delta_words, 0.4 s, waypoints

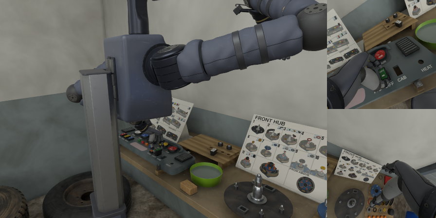R 386 54 861, 0 100 0, 91 0 41, 96, tips 15 -12 123, 21 106 124, 4 106 125, -13 107 122, -28 104 102. L -45 546 1161, 12 98 -16, -78 0 -63, 23, tips 15 -20 124, 14 -72 125, 6 -45 62, -10 -43 56, -22 -42 51. Base. Camera 1492, -1 27 96, 100 3 0

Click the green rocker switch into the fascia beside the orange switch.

R right 0 L right 1 down 14 tipaway 0 close 15t502482496i503518496m500500500r500501500l501501501 B500500500
